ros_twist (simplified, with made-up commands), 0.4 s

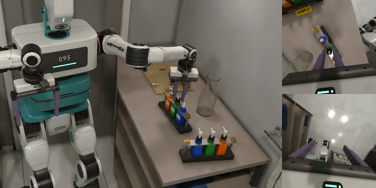R 333 -168 257, 0 0 -100, 0 -100 0, 128. L 298 514 125, 0 0 -100, -46 -89 0, 31. Base. Camera 1310 -381 1088, -67 45 -58, 49 87 10

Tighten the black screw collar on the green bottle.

right_twist: {linear: {x: 0.000, y: 0.000, z: 0.000}, angular: {x: 0.00, y: 0.00, z: 0.00}}
right_gripper: {position: 0.128}
left_twist: {linear: {x: -0.001, y: 0.000, z: 0.000}, angular: {x: 0.01, y: 0.00, z: 2.21}}
left_gripper: {position: 0.031}
cmd_vel: {linear: {x: 0.000, y: 0.000}, angular: {z: 0.000}}
